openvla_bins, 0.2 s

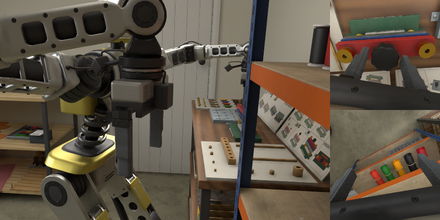R -36 68 462, -2 97 24, 33 -22 92, 110. L 342 -41 1210, -2 97 24, 37 -22 90, 56. Base. Camera 399, 2 -97 -24

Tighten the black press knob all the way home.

128 128 128 128 128 128 255 128 128 128 129 76 115 130 128 128 128
